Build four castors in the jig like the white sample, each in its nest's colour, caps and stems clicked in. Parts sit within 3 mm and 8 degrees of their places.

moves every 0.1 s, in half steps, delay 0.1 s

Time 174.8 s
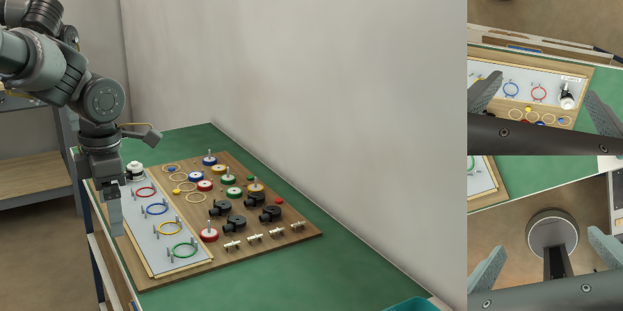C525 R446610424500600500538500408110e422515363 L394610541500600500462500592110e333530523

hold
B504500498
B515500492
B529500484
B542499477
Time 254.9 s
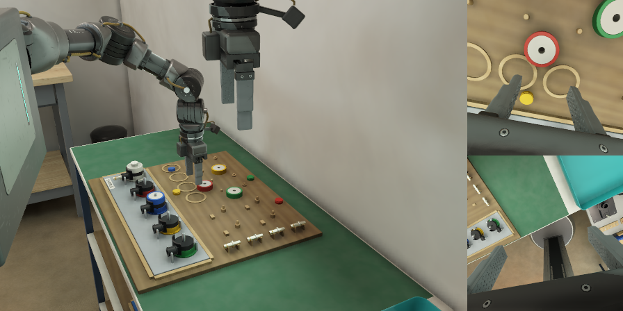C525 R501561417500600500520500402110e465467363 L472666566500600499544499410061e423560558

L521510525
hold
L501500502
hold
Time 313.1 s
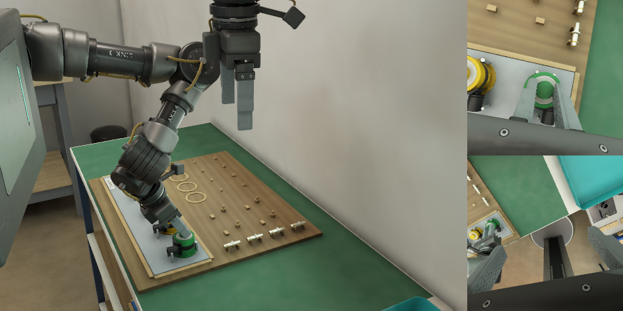C525 R501561417500600500520500402110e465467363 L470662487545587522544500410022e479565502

hold
hold
hold
hold
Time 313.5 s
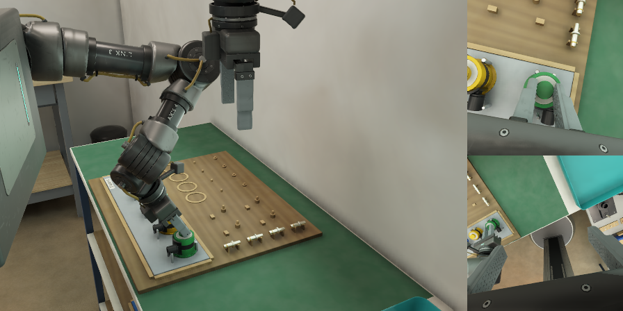C525 R501561417500600500520500402110e465467363 L470661487545587522544500410022e479565503

hold
hold
L498500501
hold
hold
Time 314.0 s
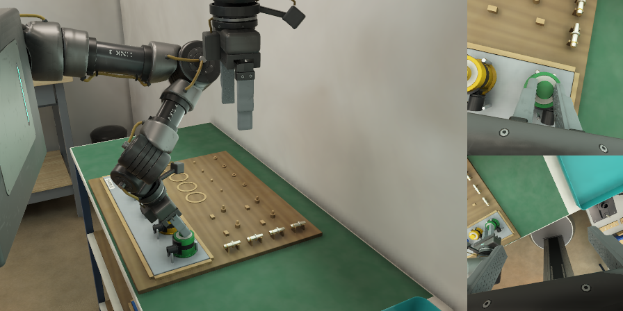C525 R501561417500600500520500402110e465467363 L470661487545587522544500410022e479565503

hold
L499504498
L499506498500500500510
hold
hold
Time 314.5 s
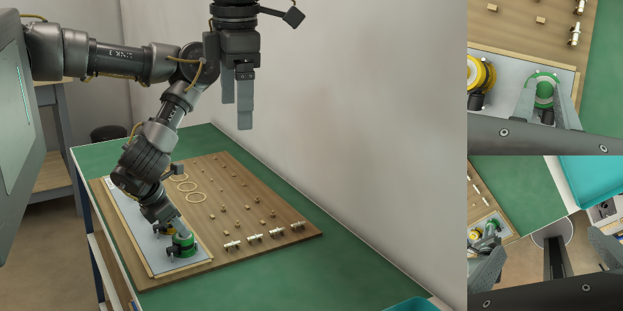C525 R501561417500600500520500402110e465467363 L470662487545587522544500410031e479565503

hold
L501498502
L500484500
L500474500
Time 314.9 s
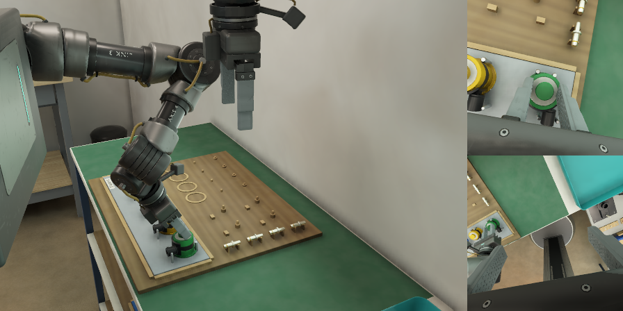C525 R501561417500600500520500402110e465467363 L470662487545587522544500410032e479566503

L512478501497500508500
L525490501494500514500e445464628
L544500503490500521483e418482655
L554514505485502528500e410502630
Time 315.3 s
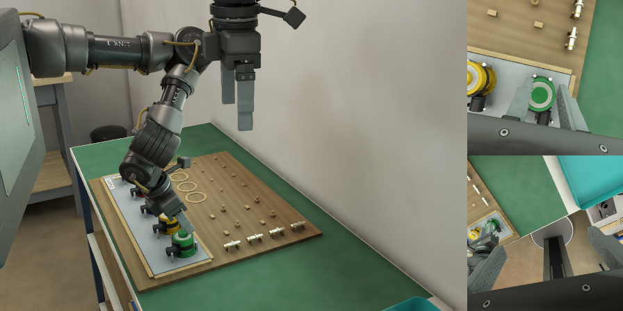C525 R501561417500600500520500402110e465467363 L473658487539590520544501410032e475560513

L563522505482500531500e432500592
L568524502481500534500e464496545
L569522499481500534500
L564522499483500533500
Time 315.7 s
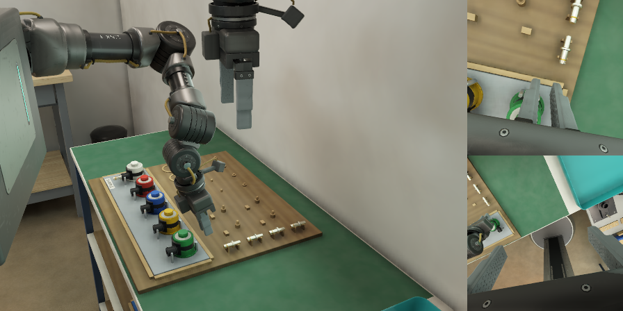C525 R501561418500600500520500402110e465467363 L485663488519598510544501410015e463559531

L555520502485500528500
L539516503487500520500
L523508502493500513500
hold
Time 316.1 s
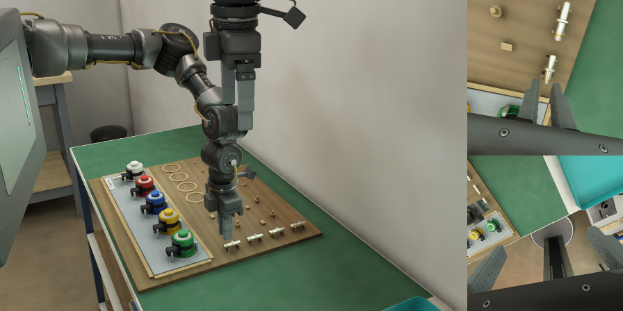C525 R501561417500600500520500402110e465467363 L495666489501600501544500410015e465560528

hold
hold
hold
L500514500
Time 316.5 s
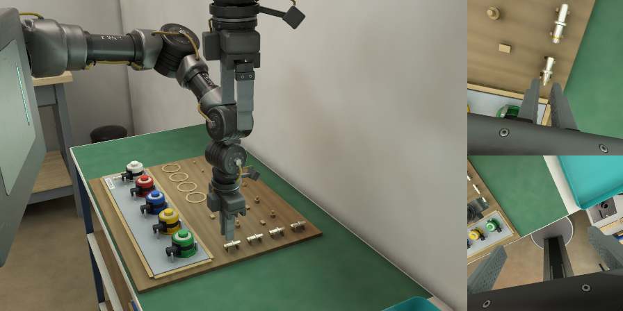C525 R501561417500600500520500402110e465467363 L496666489500600500544501410015e466560527

L499528498
L499536498
L499532498
L500522500
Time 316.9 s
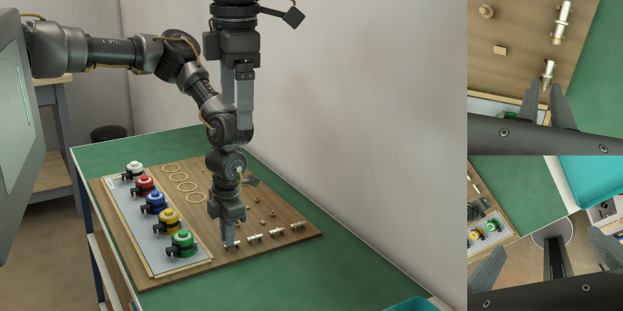C525 R501561417500600500520500402110e465467363 L496671488500600500544501410015e466563526

hold
L500500500
L499500498498500501485
hold
L500500500
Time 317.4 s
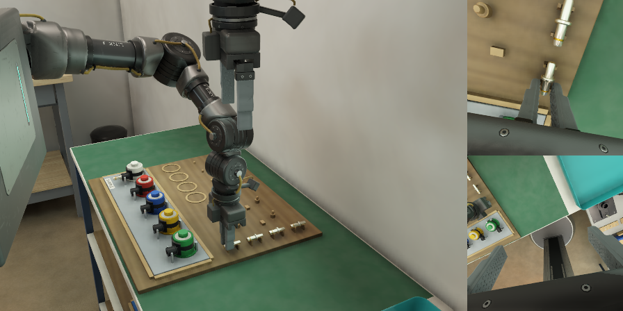C525 R501561417500600500520500402110e465467363 L495673488500600500544500410015e466565526

hold
hold
hold
L500486500
L497468499
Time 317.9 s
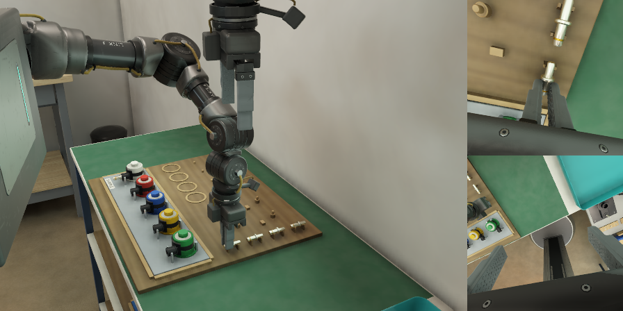C525 R501561417500600500520500402110e465467363 L495673488499600500544500410009e466565526

L481442494
L460430487e491454522
L430442477e487460524
L406462469500500500500
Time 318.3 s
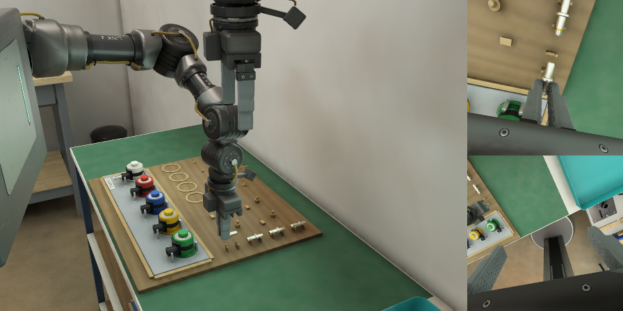C525 R501561417500600500520500402110e465467363 L492664487500600500544500410009e465559529

L394478466
L393480464
L393482464
L394482463e511508486
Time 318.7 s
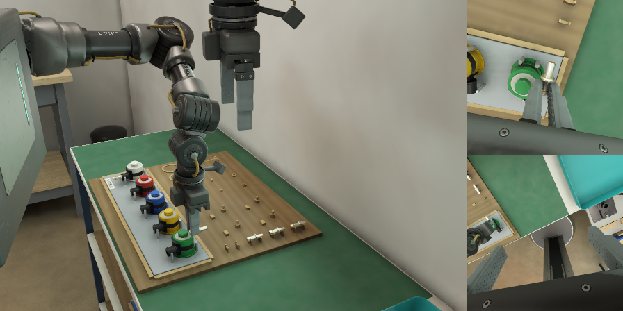C525 R501561417500600500520500402110e465467363 L473658481500600500544500410009e462557532

L405488467e519510475
L419498471
L444520481
L470540490
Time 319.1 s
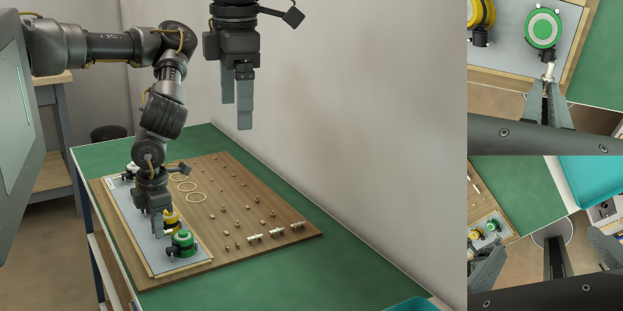C525 R501561417500600500520500402110e465467363 L454655474500600500544500410009e465560529

L490554498
L501556502
L504548503
L503538501
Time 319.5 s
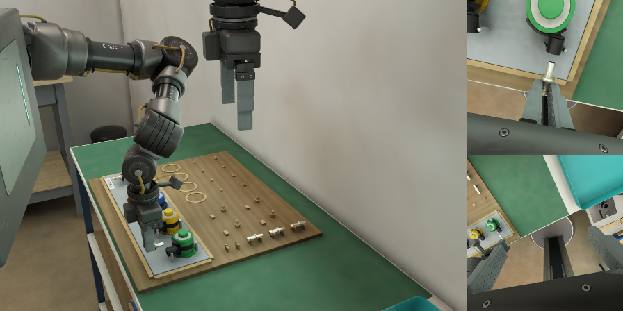C525 R501561417500600500520500402110e465467363 L450665473499600500544500410009e463569528

L502522499
hold
L500500500
hold
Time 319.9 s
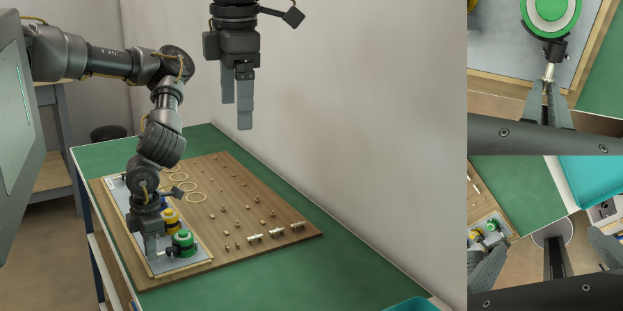C525 R501561417500600500520500402110e465467363 L451670474500600500544500410009e461573528

hold
L505500502
L513498503
L519498506
L518498509
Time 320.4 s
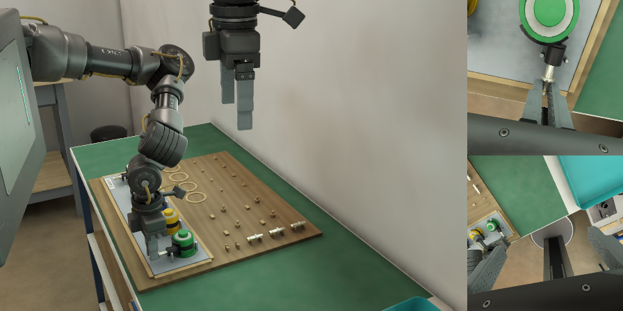C525 R501561417500600500520500402110e465467363 L452670474500600500544500410009e461573529

L513500507
hold
hold
hold
L507500501500498500500
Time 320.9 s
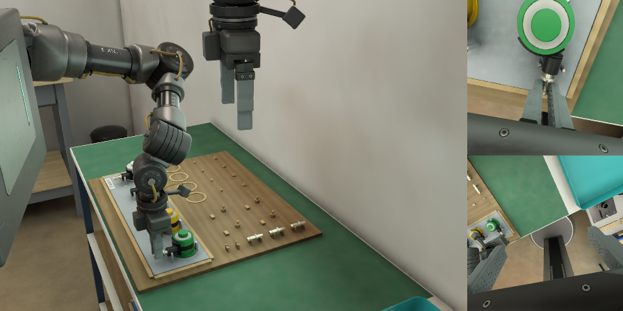C525 R501561417500600500520500402110e465467363 L454670475500600500544500410009e461572530

L514500506500496500500
L523498511501496497500
L526498512504498494500e504488500
L530500516505498493500e505490497
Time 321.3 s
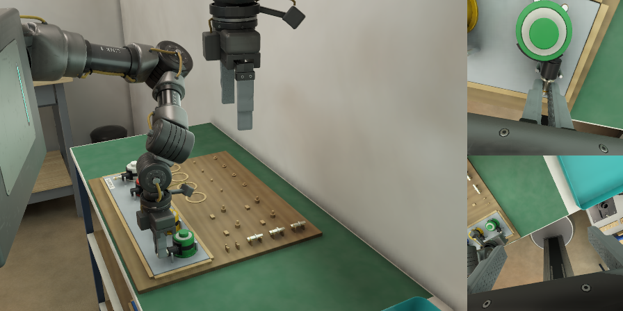C525 R501561417500600500520500402110e465467363 L456670476500600499546499411009e460571531

L532502520506500490500e504492498
L533502522
L530502521
L521504514504500496500
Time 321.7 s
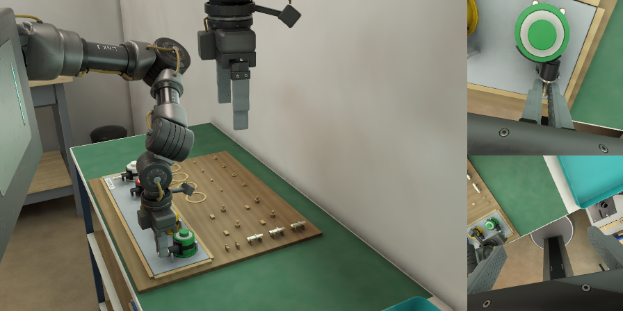C525 R500561416500600500520500402110e465467363 L457669476501600500545499411009e460570531

L509504509504502498500
L498506505502502499500
L492506502501504502500
L491504500
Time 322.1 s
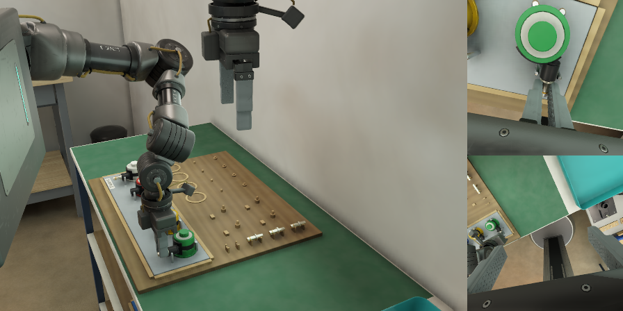C525 R501561417500600500520500402110e465467363 L457669476501600500545500411009e461570530

hold
hold
hold
hold
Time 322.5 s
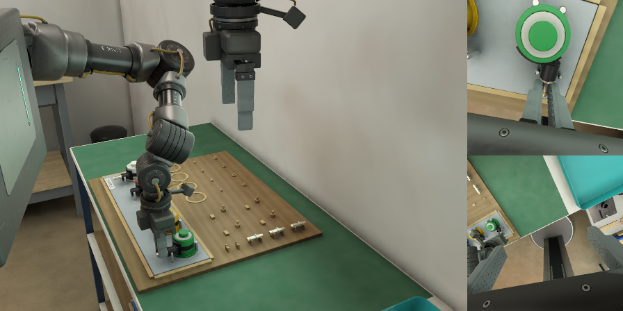C525 R501561417500600500520500402110e465467363 L456670476501600500544500410009e461570530

hold
L498502501
L501502502499500503511
hold
hold
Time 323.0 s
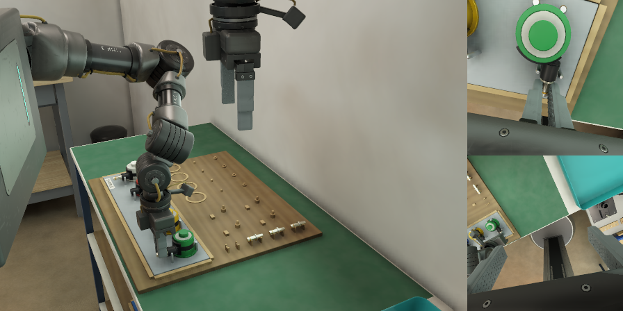C525 R501561417500600500520500402110e465467363 L456670476500600500543500410009e461570530

hold
L500498500
L499486498
L499468498
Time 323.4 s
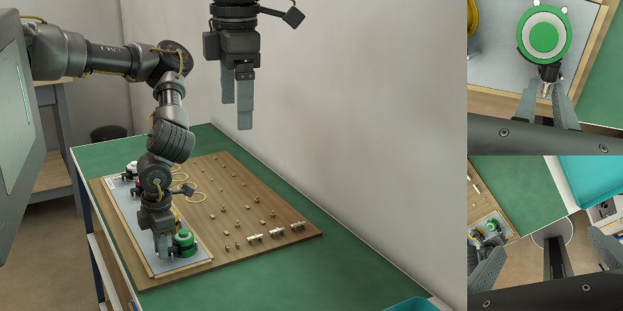C525 R501561417500600500520500402110e465467363 L456670476500600500544500410020e461570530

L505442502
L519426506500500500496
L549442518
L579474528e496454515
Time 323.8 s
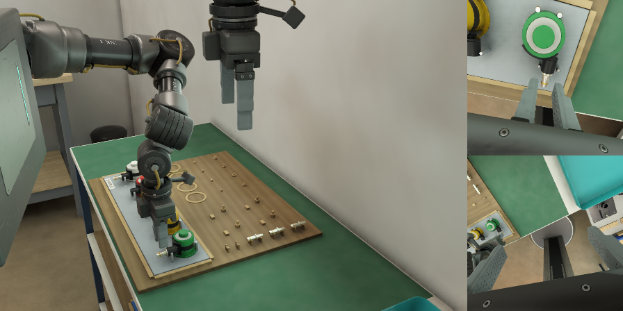C525 R501561417500600500520500402110e465467363 L458660477500600500543500410018e462563531

L598502536e496476509
L603516536e501488502
L601522537
L601524537
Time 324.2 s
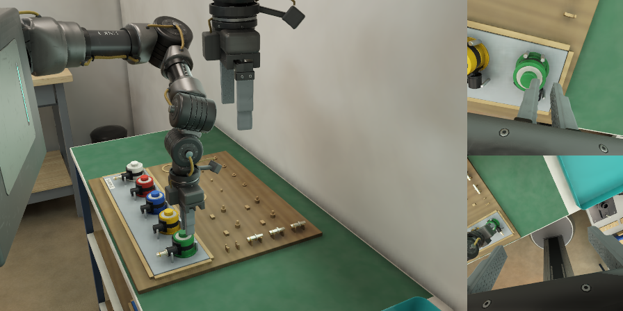C525 R501561417500600500520500402110e465467363 L475658483499600500544500410016e462557533

L598524536
L600524535
L598522536
L593520534
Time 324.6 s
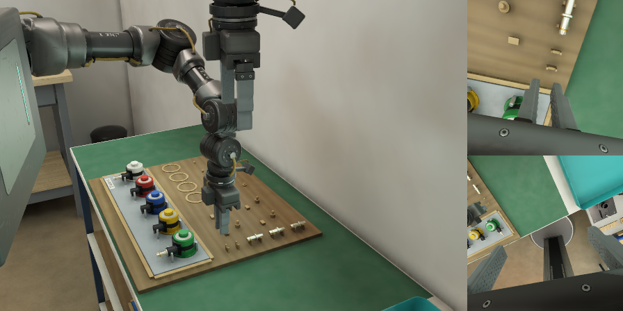C525 R501561417500600500520500402110e465467363 L495663490499600500543500410016e464558530

L571514525
L546510515
L521504507501500497500
hold
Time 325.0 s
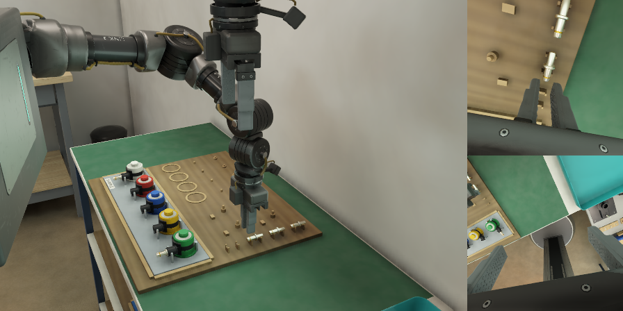C525 R501561417500600500520500402110e465467363 L509666495499600500543500410016e469561523

hold
hold
hold
L499514498
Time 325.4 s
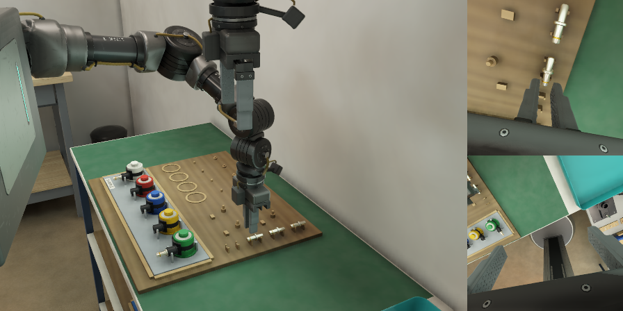C525 R501561417500600500520500402110e465467363 L510666496500600500543500410016e469561523

L499526498
L499536498e506518486
L499532498
L498522501
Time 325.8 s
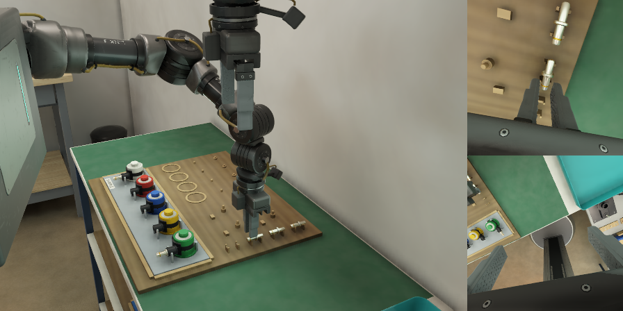C525 R501561417500600500520500402110e465467363 L510670496500600500543500410016e469563522

hold
L500500500
L500500500500498500484
hold
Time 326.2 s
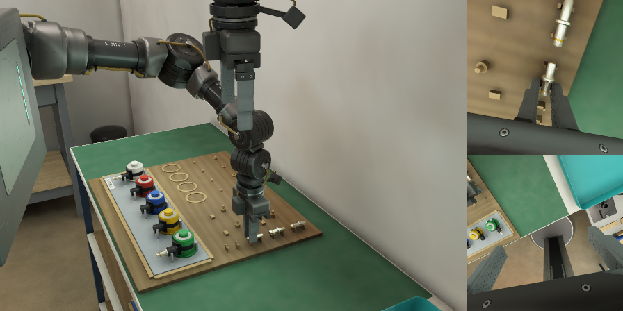C525 R501561417500600500520500402110e465467363 L510673496500600500543500410016e469565521

hold
hold
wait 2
L499482498
L495466498
